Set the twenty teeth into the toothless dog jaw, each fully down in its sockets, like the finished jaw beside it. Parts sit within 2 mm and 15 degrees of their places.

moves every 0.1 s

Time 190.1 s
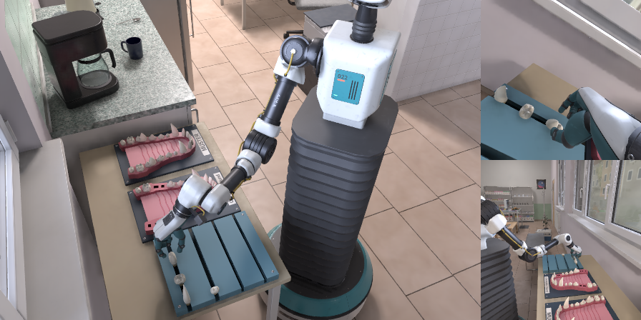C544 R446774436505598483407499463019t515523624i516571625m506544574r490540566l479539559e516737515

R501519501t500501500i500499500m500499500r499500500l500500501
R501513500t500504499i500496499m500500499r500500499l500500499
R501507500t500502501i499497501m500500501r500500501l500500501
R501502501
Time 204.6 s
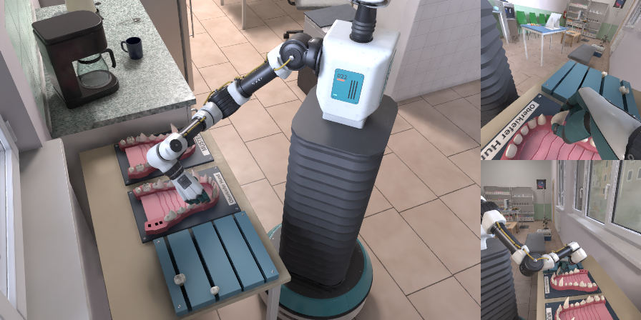C544 R469778494538590523553499415006t516531624i516559626m507545562r490543556l478542551e486725562

R501505499
R501504500
R501502500
hold
hold
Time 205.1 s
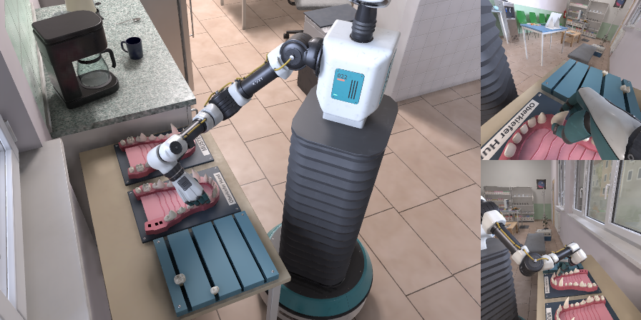C544 R469779494538590523553499415006t516531624i516559625m507545562r490543556l478542551e487726561

Rt500509498i501493498
R501499499t500504499i501497499
R502498499t500499500i500501500
Rt500497500i500503500
R502496500t500496500i499505500
R501491500
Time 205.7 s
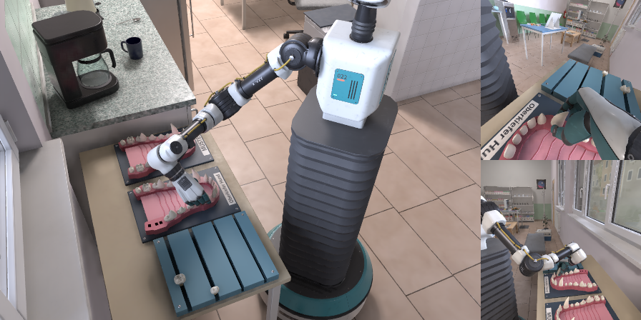C544 R469779494538590523553499415012t516527625i516563625m507545562r490543556l478542551e487726561

R501479500
R501467501t500501500i500502500m500499505r500498504l500498504
R501457501t499501500i500502500m500499504l500499503
R501456501m500499508r500498507l501498506
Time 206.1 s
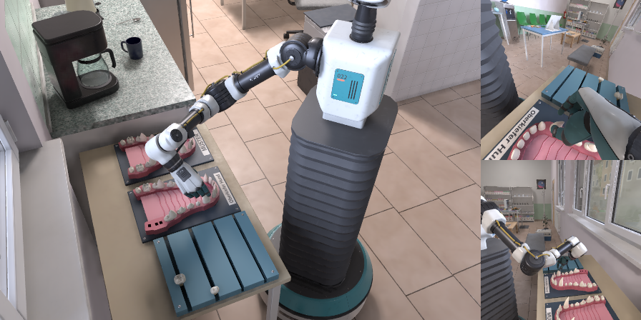C544 R469766494538590523554499416013t516527625i515566625m507544566r490541559l478540554e483721566

R501469500r500500504l501500503
R501485500m499501504r500500504l500500503
Rm499500502l500500502
Rm500500502r500500502
Rm500500502r500500502
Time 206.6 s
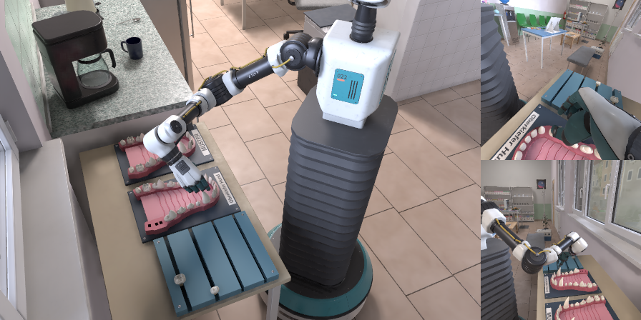C544 R469761494538590523553499415013t515527625i515567626m506543573r490541565l478540558e480716568

Rt499499500i499502500
Rt499491502i499511502
Rt499477502i499525502m500500501
Rt500467499i500532498r500499500l501500501
Rt501471497i501526496
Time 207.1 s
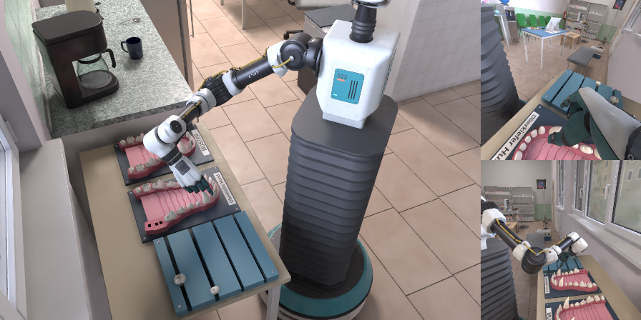C544 R469761494538590523553499415047t514506627i514592627m506544574r490541566l478540559e480716568

hold
Rt500492498
Rl500499500
hold
R502498499t500502501i500498501
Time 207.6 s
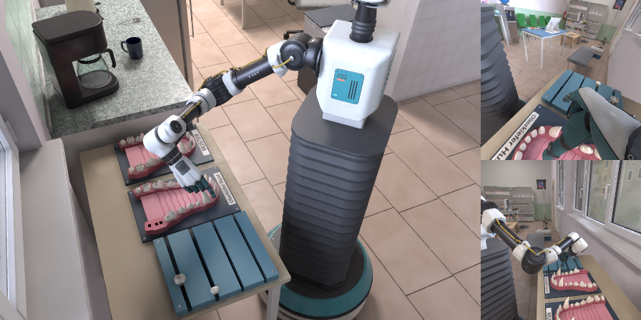C544 R469761494538590523553499415071t515487623i515604624m506543574r490540566l479539559e480716568

R502494491499504501500t500512501i500488501
R504488480499510503500
R506488463498520505500t500513501i500488496
R508492448497529507500i500489487
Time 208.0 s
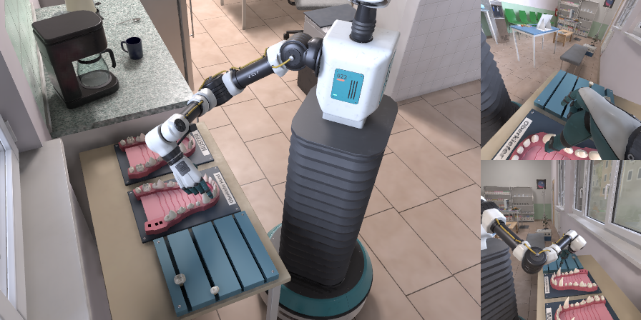C544 R469758487537591517542499409051t515501626i515590625m506543574r490540566l478539559e480717568

R510496440496534508500t500504497i500488483
R511497438497535509500t500506492i501490487
R511497440498534509500t501511484i501497494
R510498443499533509500t501510485i501497499
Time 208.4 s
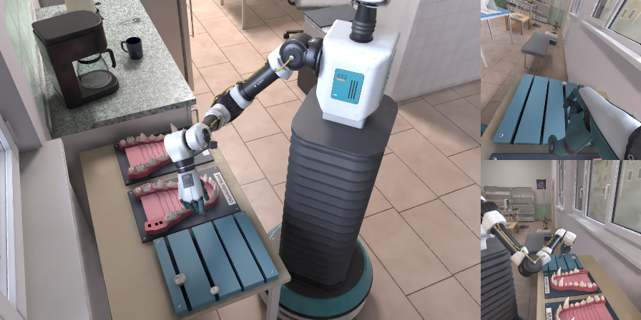C544 R472758464530595499500499400034t516511617i516576608m506543574r490540566l478539559e491731557

R509498445500532509500t500510490i500497500
R509499447501531508500t499499503i500496500
R509499447502531508500t500502499i500498500
R509501447504531508500t500502497
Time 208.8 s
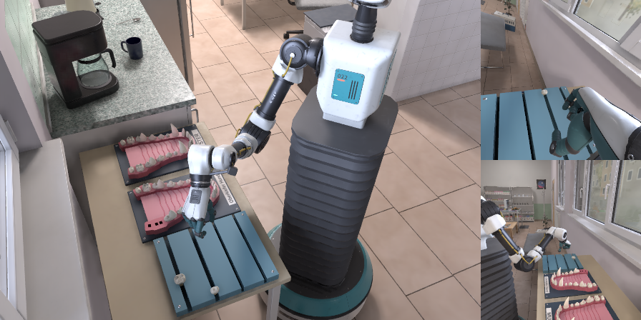C544 R474758443518598489460498409027t516516611i517573608m506543574r490540566l478539559e515743531

R510504446505531508500t500501496
R511510447505531507500t501502498
R510514449506530507500t500502499i500498499
R510520455506529507500t501504499i501495499m500500497r500501498l501501498
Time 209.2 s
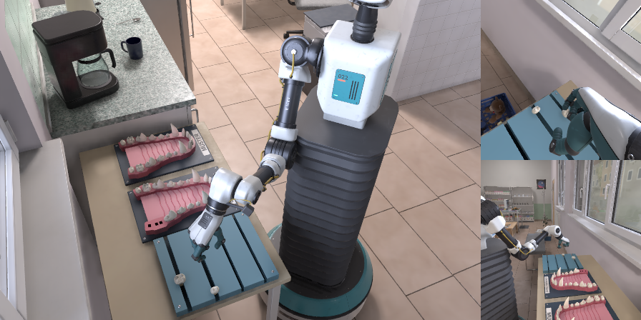C544 R477761423506599491427498432023t516520606i517573607m506543574r490540566l478539559e534738506

R508525464506526506500t500500501i500499500m499500500r500501500l501500500
R507530473505523505500t500500501i499502501m500500501r500500501l500500501
R504530481504518504500
R504530489502512503500i500502500
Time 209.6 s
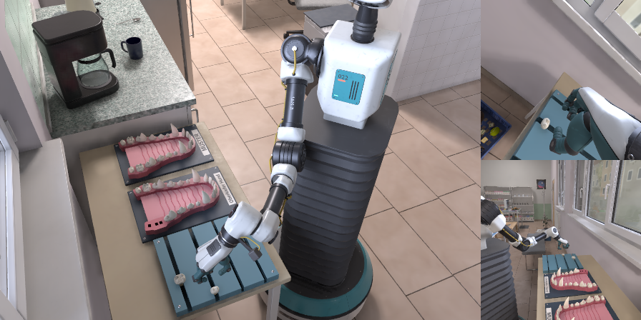C544 R478772411498600498409497458022t516521607i517572608m506543574r490540566l478539560e538728494

R502523496501506501500
R502513500
R501504500500501500500
hold
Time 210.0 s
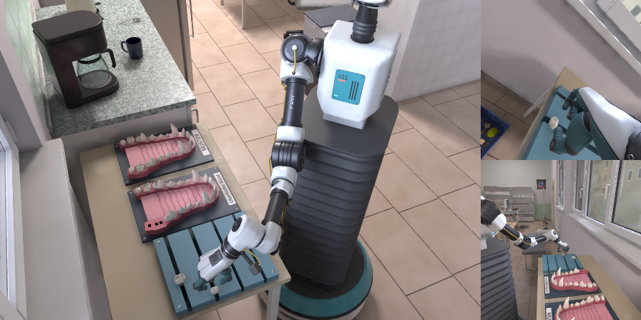C544 R478779410497600499407497463022t516521607i517573607m506544574r490540566l478539560e537726492

hold
hold
hold
R501506501t500501499
R501514502t500503499i500497499m500500499r500500499l501500499
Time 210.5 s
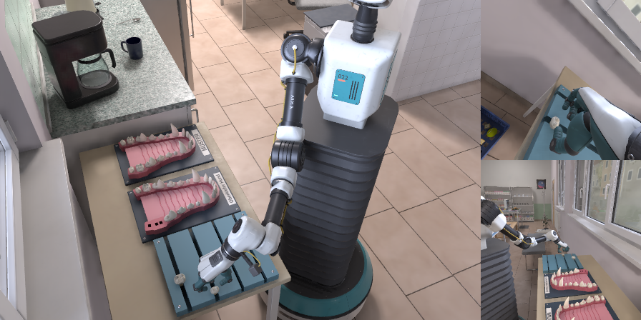C544 R478781410497600499407497463022t516522606i517573607m506544574r490540566l478539560e537726492

R501517502i500497500m499500500r501500500l501500500
R501513501i500498500m500500499r500500499l500500499
R501507500t501503501i500496501m500500501r500500501l500500501
R501503500i501496501
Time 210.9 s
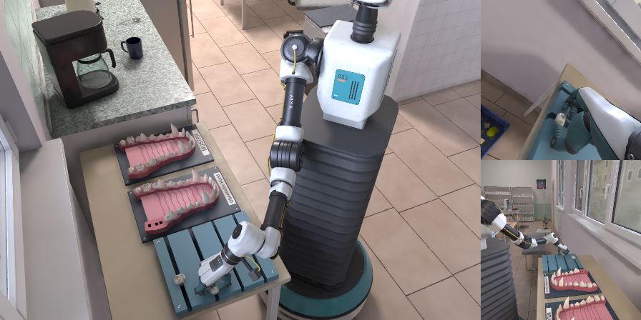C544 R478786410497600499407497463016t517525606i517569608m506543574r490540566l479539560e536726492

Rt501503500i501495500
R501499501t500498500i501495500
R501499501i500495500r500500499
Ri500495500
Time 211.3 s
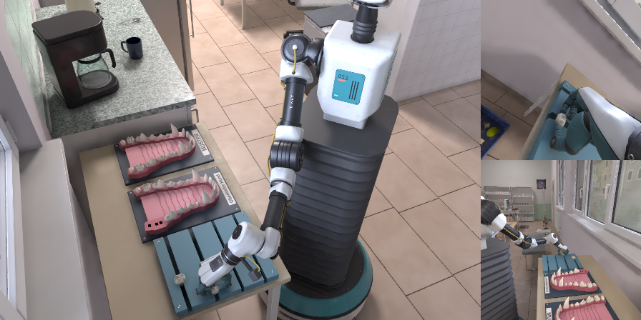C544 R478786410497600499407497463014t517524607i518563608m506543575r490540566l479539560e535726492

Ri501495500
Rt500503499i500498499m500500499l500500499
Rt500505499i500497498m500500497r500500497l501500497
hold
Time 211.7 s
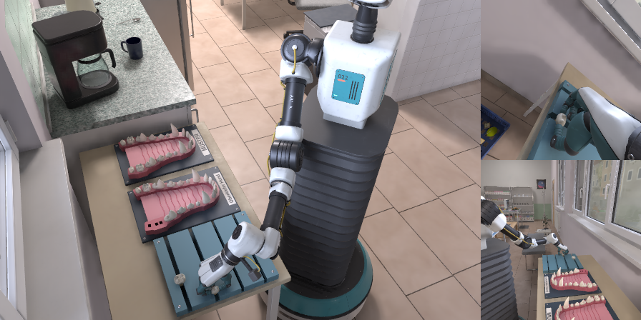C544 R478787410497600499407497463012t517526607i518563608m506543573r490540564l479539558e535726492

R502495501t500504499i501495498m500500497r500500497l501500497
R501491501m500500497r500500497l500500497
R500479501m500500497r500500497
R497470504499497500500m500500497r500500497l500500498
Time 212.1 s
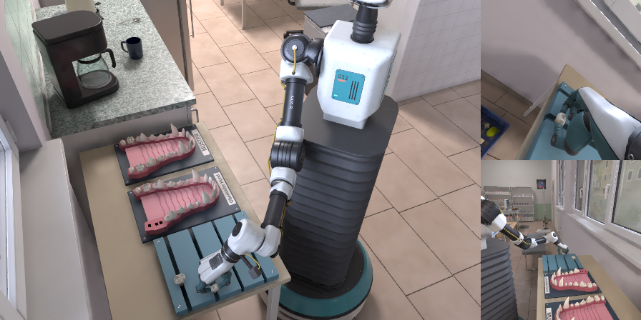C544 R478782410497600499407497463011t517527607i518563609m506544569r490540561l479539555e536726492

R485470516499489500500
R472480531500480500500m500500497r500501498l500501498
R460489542501472501500
R454494547500467501500
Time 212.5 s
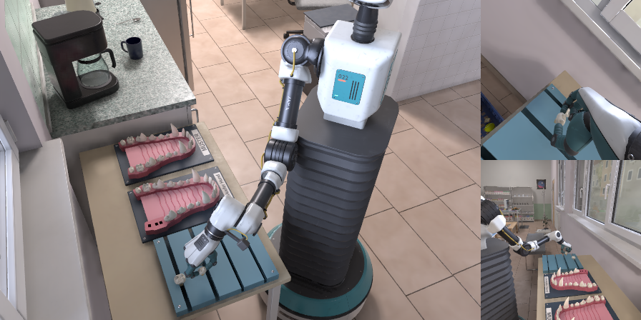C544 R467775422497600498421497439011t517527607i518563609m506544566r490541558l479540553e532734502

R452497549500465501500m500501498r499501499l500501499
R453497549500465500500
R455498549500465500500
R454498549500465500500
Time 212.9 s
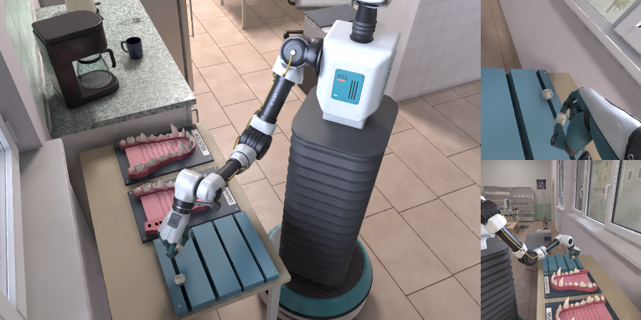C544 R449775441498600497457497410012t517527607i518563609m506545564r490541558l478541552e512739522

R453498549500465500500
R453498549500466500500
R454499547500467499500
R458500544500469499500
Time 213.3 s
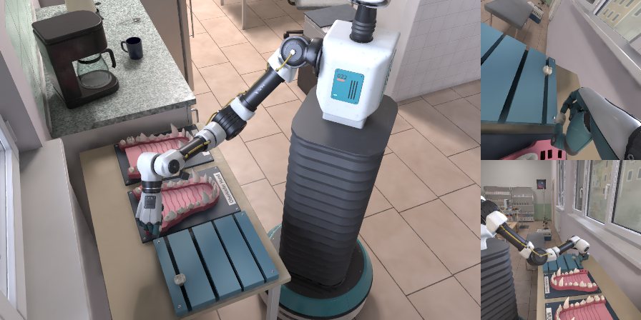C544 R430776460500600497500497400012t517527607i518563609m506545564r490541558l478541552e490729537

R468502534499477500500
R479507524499486500500
R490508513
R496504507500498500500
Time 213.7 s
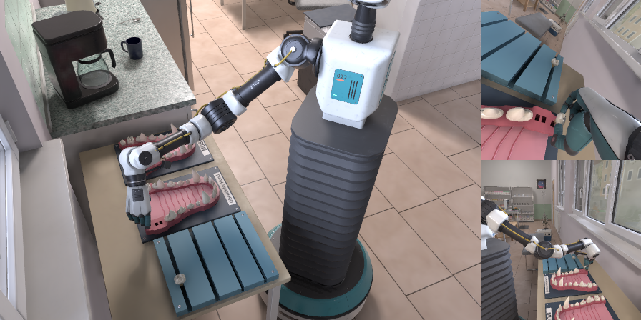C544 R422778468501600496518496402012t517527607i518563609m506545564r490541558l478541552e482719534

hold
hold
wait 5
R502497501
hold
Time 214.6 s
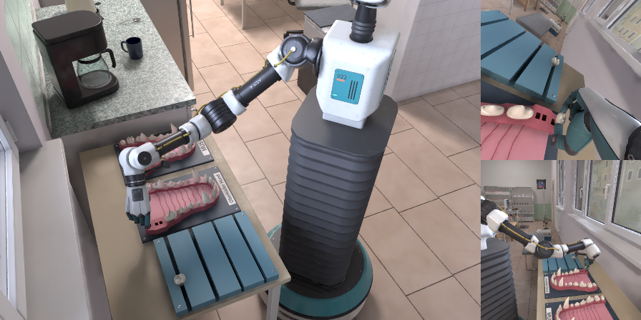C544 R422779468501600496518496402012t517527607i518563609m506545564r490541558l478541552e482718534

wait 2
R502498501
R503499501501499500500
R504500501
R503502500
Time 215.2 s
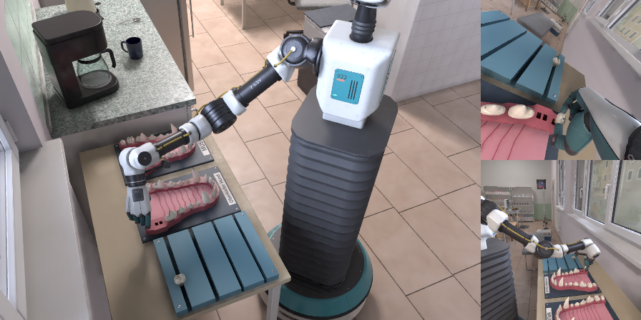C544 R422779469501600497519497402012t517527607i518563609m506545564r490541558l478541552e482718534

R502504501500500501500
R502504501
R502504501
R502504501
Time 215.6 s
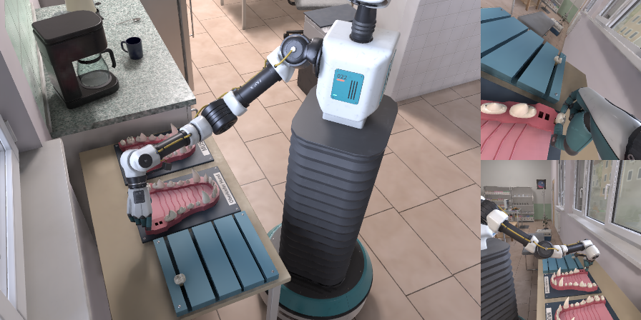C544 R423781469500600497519497402012t517527607i518563609m506545564r490541558l478541552e482719533

R502504500
R502505501
R502504500t499502498r500501500
R502504501
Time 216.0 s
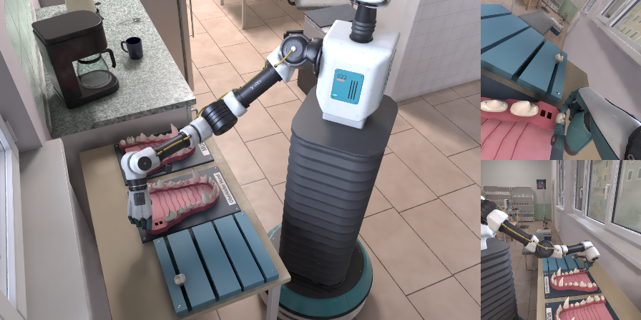C544 R423784469500600497519497402012t517527607i518563609m506545564r490541557l478541552e483718532

hold
hold
Ri501495498
Rt499501499i500497499
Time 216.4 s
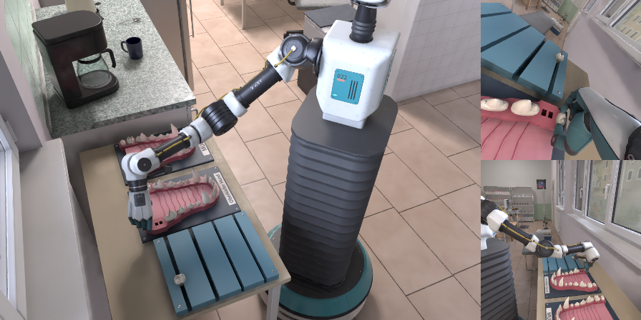C544 R423785469500600497519497402012t517527607i518563609m506545564r490542558l478541552e483718531

R502497501t500499500i500501500
Rt500497500i500502500
R501496501t500495500i500504500
R502494500i500504500
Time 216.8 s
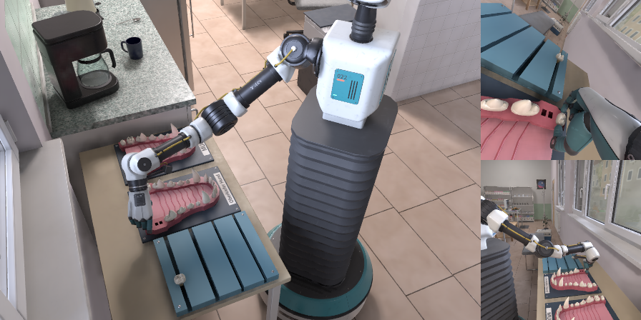C544 R422784469500600497519497402018t517523607i518567609m506545564r490542558l478541552e483718531

R502490500t500499500i499505500m500499503r500500502l500500502
R503480499500502500500t500501500i499503499m500500506r500498503l500499504
R505472495500505500500t500497500i499506499m500500506r500497504l500499503
R513474484500515500500t499494500i499507499m500500506r500498504
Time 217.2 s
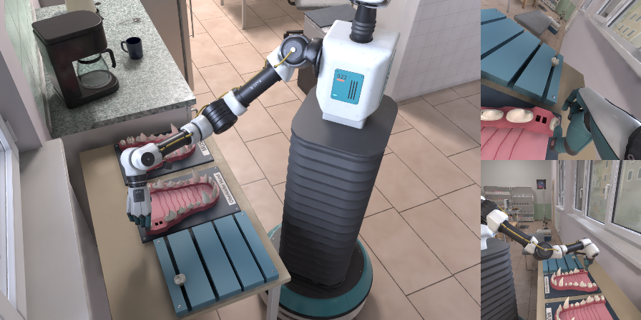C544 R423777467500600497514497401023t517521607i516573608m506544570r490540561l478540555e483720535

R521483472500525500500m500499504r500500502l501500502
R528492461500533500500m500500503r500500502
R529495455499537500500r500500502
R530497453499539500500m500500501r500500502l500500502
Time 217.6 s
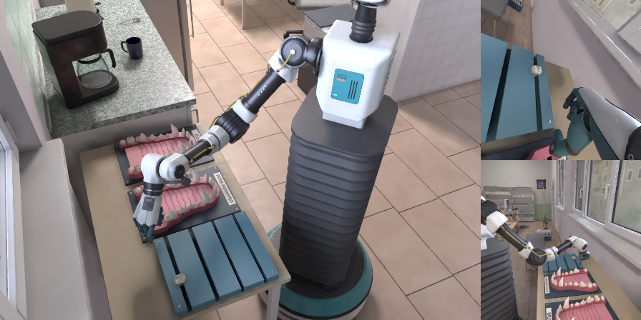C544 R432774452499600497471497404029t516517607i516577607m506544574r490539564l479540557e493730534

R531498452499541500500
R531498451500541500500r500501501
R532499451500542500500r500501501
R531499452500541500500l501499501
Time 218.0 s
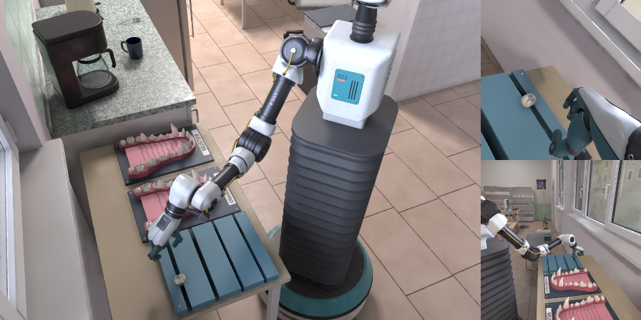C544 R444775434498600498426497433029t516517607i516577607m506544574r490540566l478540559e511735515

R530501455500538500500
R524506464500528501500
R516511477500516501500
R508510490500507501500
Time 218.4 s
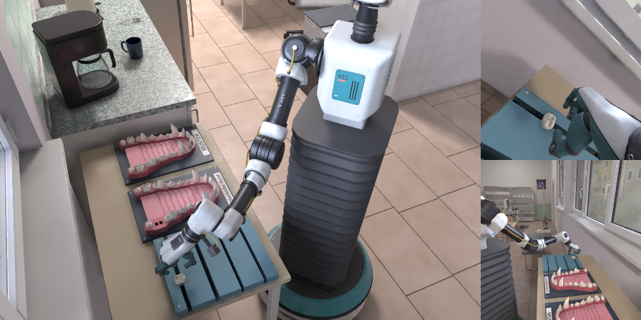C544 R451778421497600499408497461029t516517607i516577607m506544574r490540566l479539560e521727498

R504505496500503500500
hold
R502499500500501500500
hold
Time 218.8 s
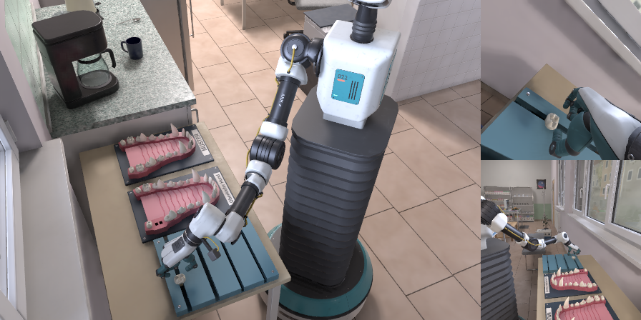C544 R452779420497600499407497463029t516517607i516577607m506544574r490540566l479539560e521726497

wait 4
R500498501
hold
hold
hold
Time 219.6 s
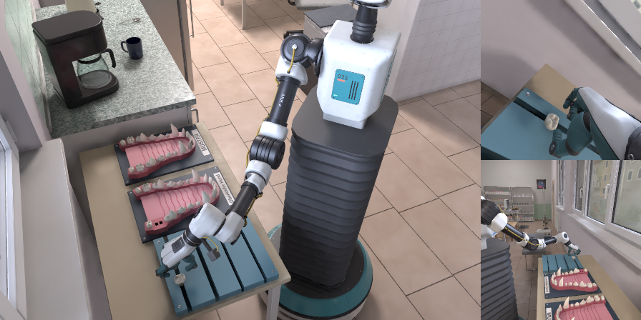C544 R451779420497600499407497463029t516517607i516577607m506544574r490540566l479539560e521726497

R501507501t500503499i500497500
R501515501t500504499m500500499r500500499l500500499
R501518501m500500501r500499500l500501500
R501513500i500498500m500500499r500500499l500500499
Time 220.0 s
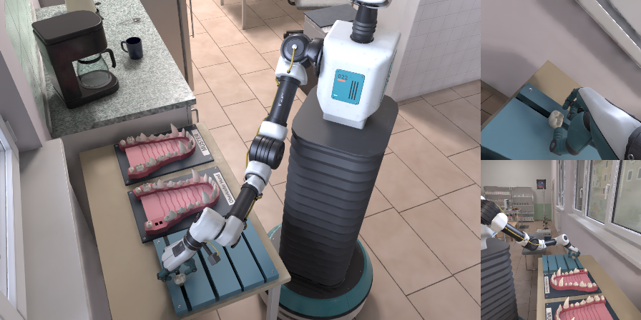C544 R451785420497600499407497463024t516520606i516574608m506543574r490540566l479539559e520725496

R501507500t501503500i501495500m500500501r500500501l500500501
hold
R501499500i501495500
Rt500497500i500495500
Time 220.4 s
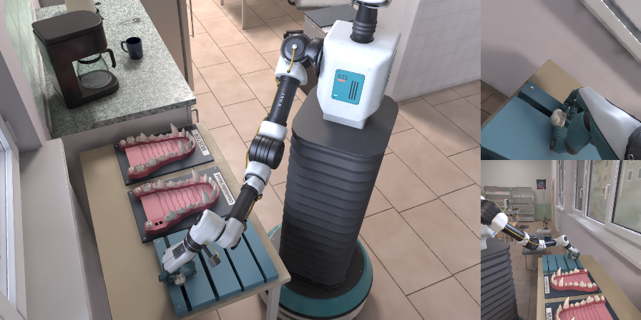C544 R451786420497600499407497463019t517522606i517568608m506543575r490540566l479539560e520725496

R501499501i500495500
Rt500501500i499500500m500500499
R502499501t500504500i500499499m500500498r500500498l500500499
Rt500505499i500498498m500500497r500500497l501500497
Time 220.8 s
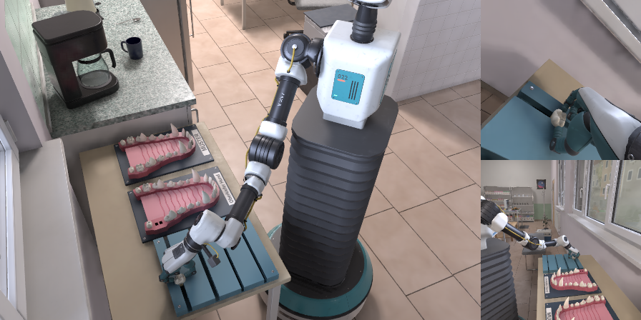C544 R451786420497600499407497463018t517522606i517567607m506543573r490540565l478539559e520725496

Ri501496498m500500497r500500497
Rt501503499i501495499m500500497r500500497l501500497
R501496500m500500497r500500497
R501491500i500496499m500500497r500500497l500500498
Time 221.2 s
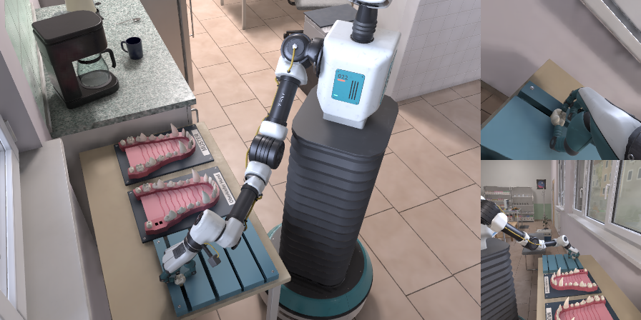C544 R451786420497600499407497463017t517524607i518567608m506544569r490540562l479539556e520725496

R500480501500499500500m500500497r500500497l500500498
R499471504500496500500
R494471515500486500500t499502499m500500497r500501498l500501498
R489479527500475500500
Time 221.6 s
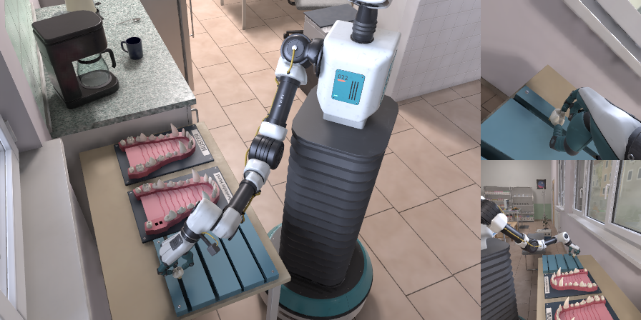C544 R450777423497600498412497453016t518524607i517567608m506544566r490540559l479540553e520728499

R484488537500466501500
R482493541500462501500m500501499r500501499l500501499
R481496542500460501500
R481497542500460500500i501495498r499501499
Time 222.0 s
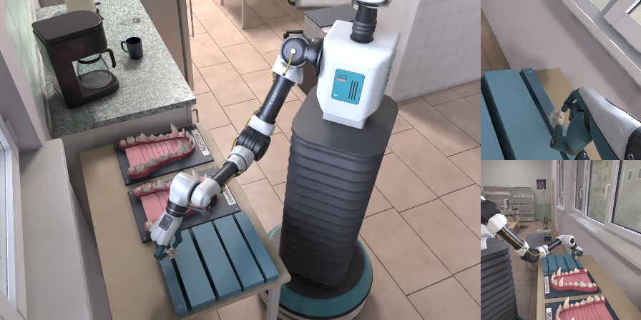C544 R443775439498600497445496417016t517525607i517567608m506544564r490541558l478541552e510736518

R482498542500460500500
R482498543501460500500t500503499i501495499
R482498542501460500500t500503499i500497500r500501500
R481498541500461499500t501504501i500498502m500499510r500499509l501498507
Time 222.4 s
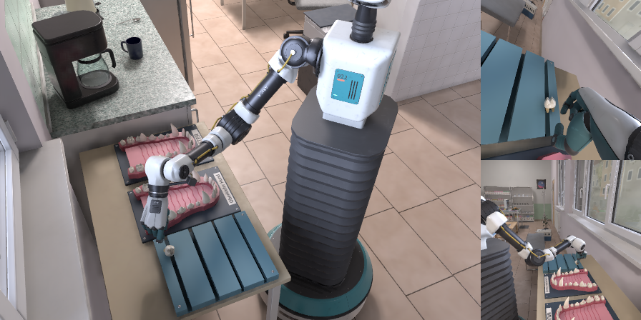C544 R436775455499600497495497400010t517528605i518561606m506544565r490542558l478541552e494732535

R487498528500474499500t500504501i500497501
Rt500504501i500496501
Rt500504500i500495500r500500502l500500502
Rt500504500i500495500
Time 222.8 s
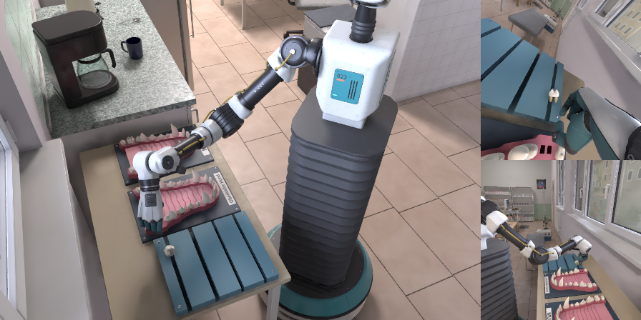C544 R434775460500600497511497401002t517533606i518557608m506543574r490541566l479539559e488727537

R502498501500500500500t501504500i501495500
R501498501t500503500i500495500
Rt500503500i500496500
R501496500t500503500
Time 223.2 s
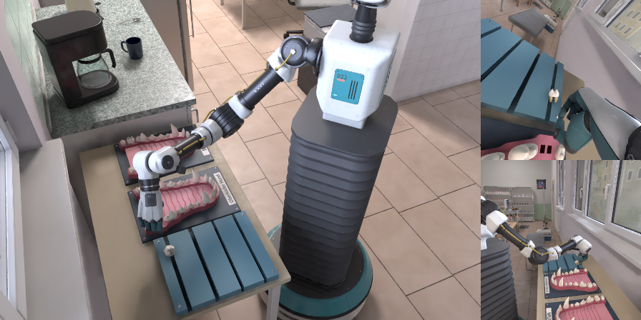C544 R434775460500600497511497401000t517537607i519552608m506543574r490541566l479539560e488726537

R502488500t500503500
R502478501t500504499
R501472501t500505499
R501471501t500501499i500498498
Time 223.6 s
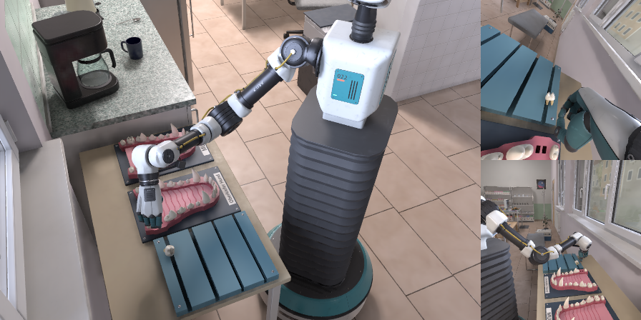C544 R434768460500600497511497401000t517540607i519552609m506543574r490541566l479539560e487726539

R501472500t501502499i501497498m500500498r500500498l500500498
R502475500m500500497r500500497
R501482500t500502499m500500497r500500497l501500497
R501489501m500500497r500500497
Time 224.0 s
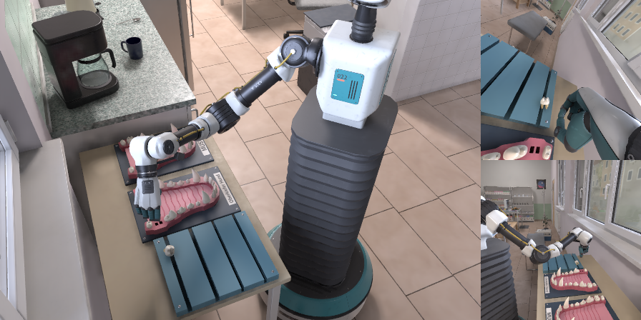C544 R434760460500600497511497401000t518540606i520551608m506543571r490540563l479539557e485723540

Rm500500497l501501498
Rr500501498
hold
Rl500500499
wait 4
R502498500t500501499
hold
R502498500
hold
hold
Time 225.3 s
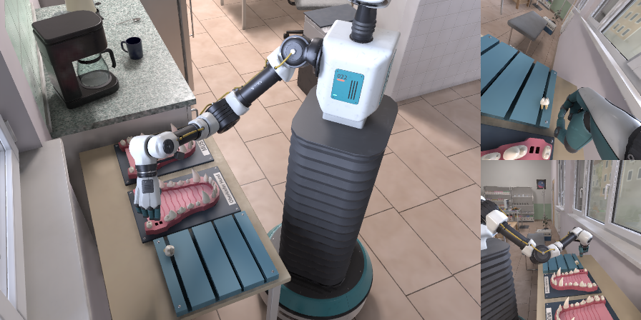C544 R434760460500600497511497401000t517539606i520551608m506543568r490541561l479540555e485723540

Rt501501500i500500501
Rt501495506i497511511m500500501
Rt499476517i495533518m500500503r500500501l500500501
Rt497458517i496547513m500500505r500499503l500500502
Rt498461509i499540503r500498503l500499504
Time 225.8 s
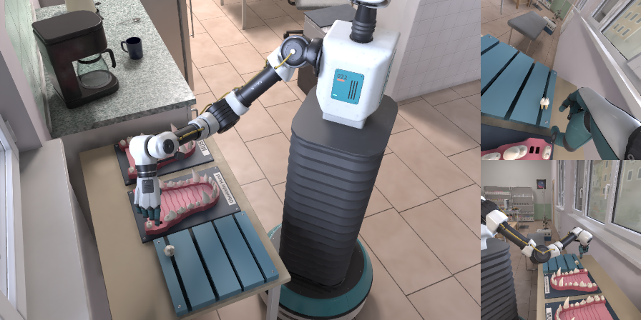C544 R434760460500600497511497401033t517516623i515584626m506543572r490541562l478540556e485723540

Rt500475501m500500503r500499503
Rt500488498r500500502
Rt499494498i500502499l501500501
Rt499497499r500500501
